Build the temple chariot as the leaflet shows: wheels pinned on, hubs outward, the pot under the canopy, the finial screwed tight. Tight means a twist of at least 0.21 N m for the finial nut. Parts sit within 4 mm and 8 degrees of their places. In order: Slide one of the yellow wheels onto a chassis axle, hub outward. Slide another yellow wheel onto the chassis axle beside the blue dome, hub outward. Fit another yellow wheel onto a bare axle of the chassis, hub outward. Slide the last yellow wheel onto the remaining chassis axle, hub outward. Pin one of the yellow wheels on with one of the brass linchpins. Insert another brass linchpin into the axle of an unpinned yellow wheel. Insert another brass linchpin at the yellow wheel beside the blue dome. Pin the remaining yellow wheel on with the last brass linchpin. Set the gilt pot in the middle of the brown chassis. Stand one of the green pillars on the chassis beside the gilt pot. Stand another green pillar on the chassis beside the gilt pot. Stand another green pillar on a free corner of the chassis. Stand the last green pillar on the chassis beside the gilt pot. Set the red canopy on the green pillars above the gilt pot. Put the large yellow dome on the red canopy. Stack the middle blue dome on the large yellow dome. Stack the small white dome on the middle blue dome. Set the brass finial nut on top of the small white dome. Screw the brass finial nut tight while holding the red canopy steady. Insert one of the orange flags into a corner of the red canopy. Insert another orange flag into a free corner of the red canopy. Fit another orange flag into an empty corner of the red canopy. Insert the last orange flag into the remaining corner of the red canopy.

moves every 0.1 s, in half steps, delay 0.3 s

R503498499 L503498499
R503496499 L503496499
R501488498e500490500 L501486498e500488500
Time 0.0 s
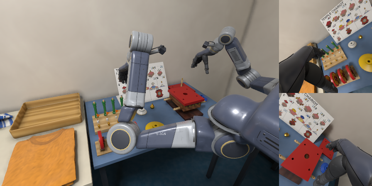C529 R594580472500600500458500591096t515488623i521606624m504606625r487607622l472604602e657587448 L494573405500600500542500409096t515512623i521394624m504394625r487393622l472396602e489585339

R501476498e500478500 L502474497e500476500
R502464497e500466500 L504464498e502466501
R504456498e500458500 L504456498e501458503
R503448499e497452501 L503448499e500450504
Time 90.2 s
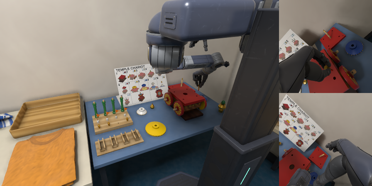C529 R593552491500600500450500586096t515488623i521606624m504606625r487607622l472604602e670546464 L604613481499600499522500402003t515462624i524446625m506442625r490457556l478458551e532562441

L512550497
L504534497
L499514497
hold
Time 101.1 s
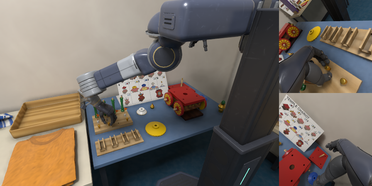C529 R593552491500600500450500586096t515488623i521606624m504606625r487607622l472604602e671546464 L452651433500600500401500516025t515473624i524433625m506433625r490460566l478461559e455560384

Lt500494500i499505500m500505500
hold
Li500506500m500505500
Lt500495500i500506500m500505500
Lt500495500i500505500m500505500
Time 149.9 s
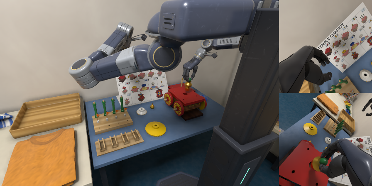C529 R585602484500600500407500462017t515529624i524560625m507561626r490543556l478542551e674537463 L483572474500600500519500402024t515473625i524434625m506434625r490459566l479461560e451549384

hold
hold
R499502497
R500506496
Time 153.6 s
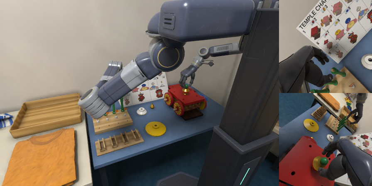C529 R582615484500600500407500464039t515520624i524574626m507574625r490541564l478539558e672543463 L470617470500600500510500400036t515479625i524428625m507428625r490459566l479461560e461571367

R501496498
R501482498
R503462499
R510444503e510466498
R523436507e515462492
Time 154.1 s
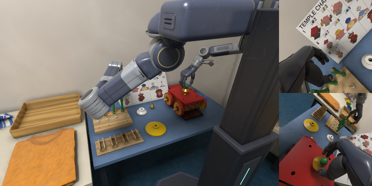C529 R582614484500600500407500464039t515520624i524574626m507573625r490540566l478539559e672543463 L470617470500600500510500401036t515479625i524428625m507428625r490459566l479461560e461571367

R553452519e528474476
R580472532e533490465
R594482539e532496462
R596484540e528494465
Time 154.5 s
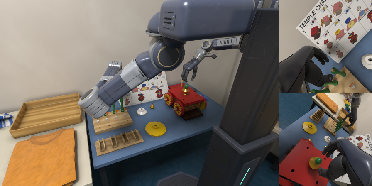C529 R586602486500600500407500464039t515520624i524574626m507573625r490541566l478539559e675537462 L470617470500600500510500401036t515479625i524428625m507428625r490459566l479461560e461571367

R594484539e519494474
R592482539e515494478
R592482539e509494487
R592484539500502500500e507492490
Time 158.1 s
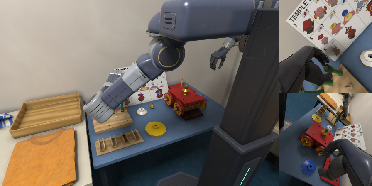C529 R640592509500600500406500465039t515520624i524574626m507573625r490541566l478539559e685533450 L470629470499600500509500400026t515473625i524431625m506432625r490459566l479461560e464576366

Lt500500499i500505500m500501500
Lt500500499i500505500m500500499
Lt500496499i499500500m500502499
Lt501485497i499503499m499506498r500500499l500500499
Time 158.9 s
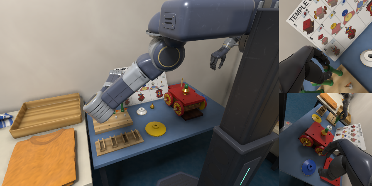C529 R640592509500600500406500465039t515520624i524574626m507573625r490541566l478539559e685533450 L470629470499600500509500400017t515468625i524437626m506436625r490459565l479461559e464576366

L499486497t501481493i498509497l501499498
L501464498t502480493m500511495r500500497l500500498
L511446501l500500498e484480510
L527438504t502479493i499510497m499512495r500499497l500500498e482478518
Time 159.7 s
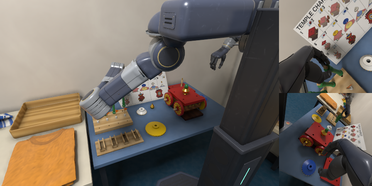C529 R640592509500600500406500465039t515520624i524574626m507573625r490541566l478539559e685532450 L474617471499600500509500400016t515468625i524437625m506437625r490459558l479460553e462572368

L596470522t502475490i498512496m500514494r499499499e510504571
L596470522r500499499e513500578
L594472521e518496582
L593472523501500498500e523494585
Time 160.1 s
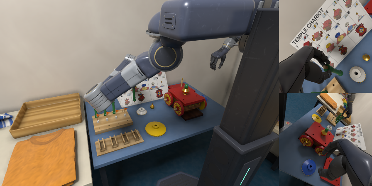C529 R640592509500600500406500465039t515520624i524574626m507573625r490541566l478539559e685533450 L494609477499600500509500400016t515467624i524438625m506437625r490458556l478458551e462573379

L593472523e529492586
L594470522e536486591
L594470522e543482590
L594472522e551480587
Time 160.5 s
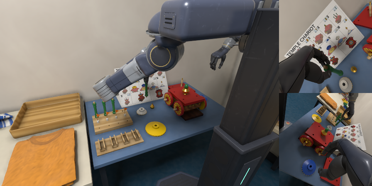C529 R640592509500600500406500465039t515520624i524574626m507573625r490541566l478539559e685533450 L513604482500600500509500400015t515467624i525438625m507437625r490457556l478458551e466572396

L593472523e557478584
L594470522e563474580
L594472522e569472574
L596476522e575474566
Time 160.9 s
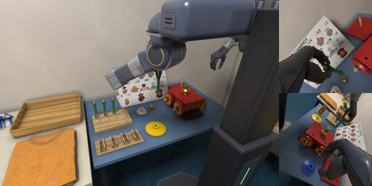C529 R640592509500600500406500465039t515520624i524574626m507573625r490541566l478539559e685532450 L536597488500600500510500400015t515467624i525438625m507437625r490457556l478458551e475569416

L596484522e578476558
L596492522e583478549
L596498522e584478541
L596502522e588478534
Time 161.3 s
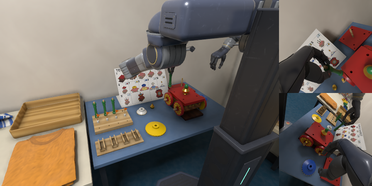C529 R640592509500600500406500465039t515520624i524574626m507573625r490541566l478539559e685532450 L558592493500600500510500400015t515467624i525438625m507437625r490457556l478458551e489563432

L590506522e585482526
L582510520e580484519
L558518513
L529528505
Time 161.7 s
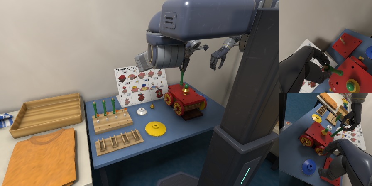C529 R640592509500600500406500465039t515520624i524574626m507573625r490541566l478539559e685532450 L577592498500600500510500400015t515467624i525438625m507437625r490457556l478458551e508558442

L507528499501498498500
hold
L499502497
hold
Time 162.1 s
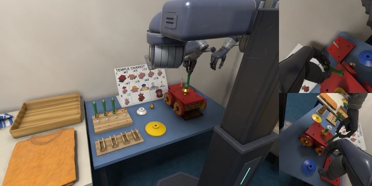C529 R640592509500600500406500465039t515520624i524574626m507573625r490541566l478539559e685532450 L590597502500600500510500400015t515467624i525438625m507437625r490457556l478458551e521557444

hold
L499500497502500501500
L498504495
L498506495501500503500
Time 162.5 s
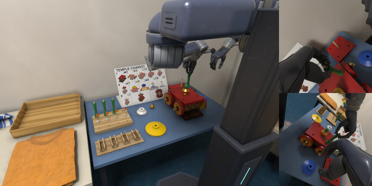C529 R640592509500600500406500465039t515520624i524574626m507573625r490541566l478539559e685532450 L591598502500600500510500401015t515467624i525438625m507437625r490457556l478458551e521557443

L497506496t503476491i497512496m499515493
L499506497
L499506497
L499504497
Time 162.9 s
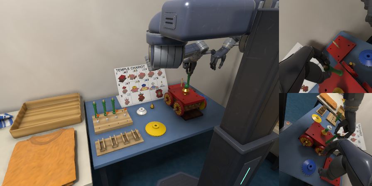C529 R640592509500600500406500465039t515520624i524574626m507573625r490541566l478539559e685532450 L590599502499600501510501401015t515467624i525438625m507437625r490457556l478458551e521558443

L497502496
L497502496
L499502497
L499504497
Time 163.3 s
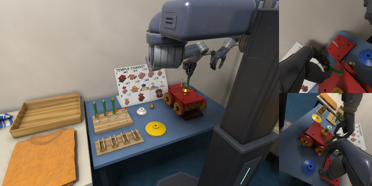C529 R640592509500600500406500465039t515520624i524574626m507573625r490541566l478539559e685532450 L591601502499600501510501401016t516468624i524437625m506437625r490457556l478458551e521558443

L499506497
L497508496
L497510496
hold
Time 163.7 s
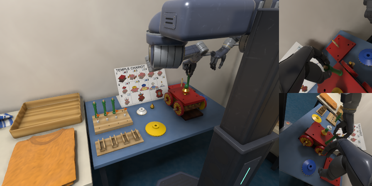C529 R640592509500600500406500465039t515520624i524574626m507573625r490541566l478539559e685532450 L591602502499600501510501401016t516468624i524437625m506437625r490457556l478458551e521559443

L499502497
Lt501476491
hold
hold
Lt500487496i499506498m500507497
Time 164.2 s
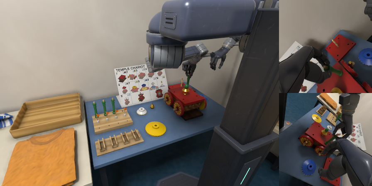C529 R640592509500600500406500465039t515520624i524574626m507573625r490541566l478539559e685532450 L590603502499600501510501401015t516468624i524437625m506437625r490457556l478458551e521560442

Lt501500500i500500501m500501500
Lt500501500i500498500m500499500
Lt500502500i500497500m500497500
Lt500503500i500496500m500496500
Lt500508500i500492500m500492500r500501502l500501501
Lt500508500m500493500r500503503l500500503
Lm500496500r500502506l500501503
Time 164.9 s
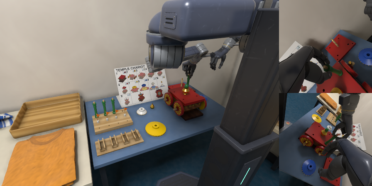C529 R640592509500600500406500465039t515520624i524574626m507573625r490541566l478539559e685533450 L590604502499600501510501401020t516470625i524435625m506435625r490457556l478458551e521560442

Li500499500r500501504l501502506
Lt499501500r500500503
L499488497r500500502l500500503
L499468497r500500502l500500502
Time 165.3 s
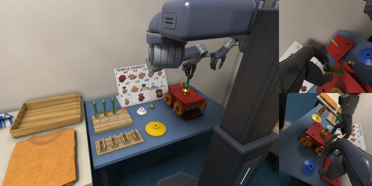C529 R640592509500600500406500465039t515520624i524574626m507573625r490541566l478539559e685532450 L590604502499600501510501401036t516478625i524428625m506427625r490460559l478459554e521560442

L489454495r500500502
L469448490500498500500r500500502e474480507
L443460484r500500502e451490500
L417490475500496500500e427514485
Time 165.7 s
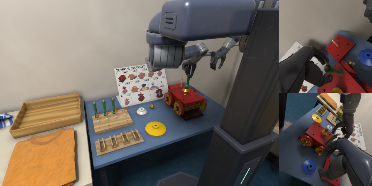C529 R640592509500600500406500465039t515520624i524574626m507573625r490541566l478539559e685532450 L590601502499600501510501401036t515479625i524428626m506428625r490460563l478460558e521559443

L400514469500494500500e415530469
L395520469500494500500e414532462
L397518470498494499500e417530455
L397518470498494499500e421528448
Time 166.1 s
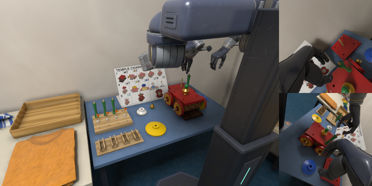C529 R640592509500600500406500465039t515520624i524574626m507573625r490541566l478539559e685532450 L579594499499600501512501401037t515479625i524428626m506428625r490460565l478461559e510558442

L397518470500494500500e424526441
L397518470499494502500e429524436
L397518470e433520432
L397518470500496500500e438518425
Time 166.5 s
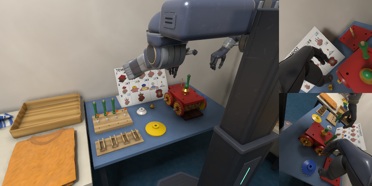C529 R640592509500600500406500465039t515520624i524574626m507573625r490541566l478539559e685532450 L556598492500600501517501401037t515479625i524428626m506428625r490460566l478461559e491565431

L397518470498494499500e444516419
L397516470498494499500e451512418
L397518470500494500500e457510415
L397518470500494500500e464506414
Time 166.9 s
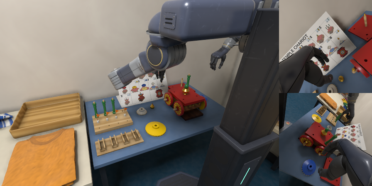C529 R640592509500600500406500465039t515520624i524574626m507573625r490541566l478539559e685533450 L533602486500600501521501402037t515479625i524428626m506428625r490460566l478461559e476571415

L397518470500494500500e471502414
L397518470500494500500e478500418
L397518470499494502500e482498422
L397518470499494502500e486494429
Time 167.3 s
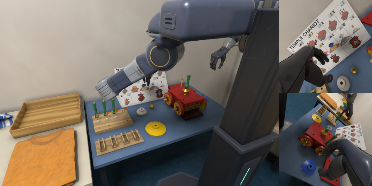C529 R640592509500600500406500465039t515520624i524574626m507573625r490541566l478539559e685533450 L511606480500600501525501403037t515479625i524428626m506428625r490460566l478461559e466573396

L396518471500494500500e489490432
L396516471500494500500
L399516471500494500500
L401516470500494500500
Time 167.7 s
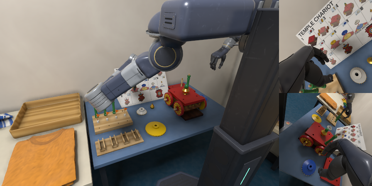C529 R640592509500600500406500465039t515520624i524574626m507573625r490541566l478539559e685533450 L491610475499600500529500404037t515479625i524428626m506428625r490460566l478461559e462573378

L415514474500496500500e494486466
L436510480500498500500e493486479
L461506488500498500500e496492489
hold
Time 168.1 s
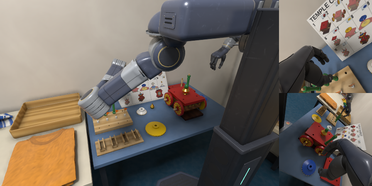C529 R640592509500600500406500465039t515520624i524574626m507573625r490541566l478539559e685532450 L466615468500600500534500406037t515479625i524428626m506428625r490460566l478461559e461571365

L499500497
L501500498
hold
L501508498
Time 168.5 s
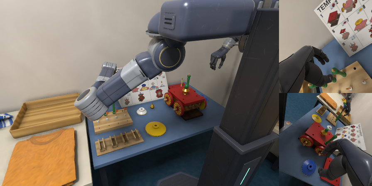C529 R640592509500600500406500465039t515520624i524574626m507573625r490541566l478539559e685533450 L456616465500600500535500406037t515479625i524428626m506428625r490460566l478461559e460569362

L501526498
L501540498
L501542498
L501536498
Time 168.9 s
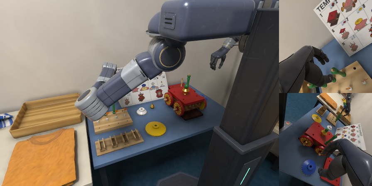C529 R640592509500600500406500465039t515520624i524574626m507573625r490541566l478539559e685533450 L456618465500600500535500406037t515479625i524428626m506428625r490460566l478461559e460569362

L502530496
L499520497
hold
hold
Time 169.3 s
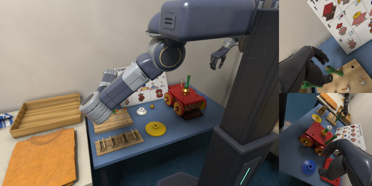C529 R640592509500600500406500465039t515520624i524574626m507573625r490541566l478539559e685533450 L456627465500600500535500406037t515479625i524428626m506428625r490460566l478461559e463573362

hold
Lt500493500i500505500m500505500
hold
Lt500493500i500506500m500505500
Lt500494500i500506500m500505500
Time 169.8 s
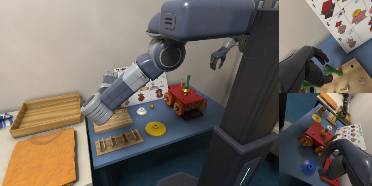C529 R640592509500600500406500465039t515520624i524574626m507573625r490541566l478539559e685533450 L456628465500600500535500406036t515479625i524428626m506428625r490460566l478461559e464574362

Lt500495500i500506500m500505500
Lt500494500i500506500m500505500
Lt500497499i500501500m500501500
Lt501488496i499505498m500504498r500500499l501500499
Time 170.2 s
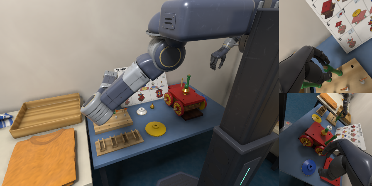C529 R640592509500600500406500465039t515520624i524574626m507573625r490541566l478539559e685533450 L456628465500600500535500406021t515470625i524436626m506434625r490460566l478461559e464574362

Lt502478492i498509496m499509496r500500497l501500497
Lt503473489i498513495m499512494
Lt502478492i498511496m499511495r500500497
Lt502483494i498509497m500509496r500500497l500500498
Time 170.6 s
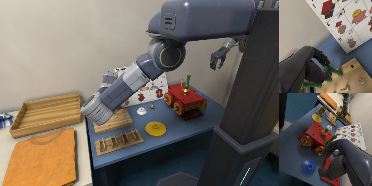C529 R640592509500600500406500465039t515520624i524574626m507573625r490541566l478539559e685533450 L456628465500600500535500406017t515469625i524437626m506436625r490460565l479461559e464574362

L501486498t502484495l500500498
L501466498r500500497l500499498e487482500
L509448500r500499497l501499498e483476503
L525438503500504500500e482478509
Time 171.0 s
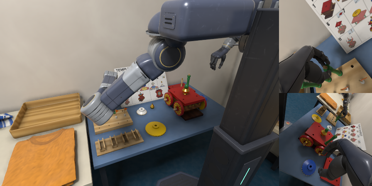C529 R640592509500600500406500465039t515520624i524574626m507573625r490541566l478539559e685533450 L456628465500600500535500406016t515468624i524438625m506436625r490460561l479461555e464574362

L548446510500510500500m500508497r500499498l500499498e485484517
L574462518500516500500e489492528
L590474522500520500500r500499498e493498537
L596478522500520500500l500499499e496500545
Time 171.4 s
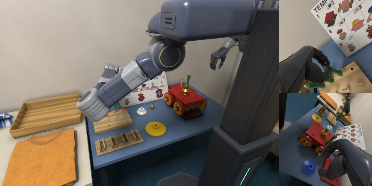C529 R640592509500600500406500465039t515520624i524574626m507573625r490541566l478539559e685533450 L460617466500600500533500406016t515468624i524438625m506436625r490459558l479459553e461570362

L596478522500520500500t501483494r499499499e498498550
L594478521501520498500r499499499e498498555
L595478520501520498500e501498558
L597478521500520500500e503496566
